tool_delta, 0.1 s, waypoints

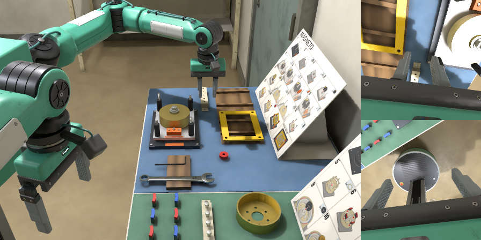R -202 446 427, 0 100 0, -32 0 -95, 110. L 77 621 1062, 0 100 -1, -100 0 1, 37. Base. Camera 731, -1 57 82, 100 2 0

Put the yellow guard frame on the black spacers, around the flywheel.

R500501500500500500500 L528459515500499499500 B500499500
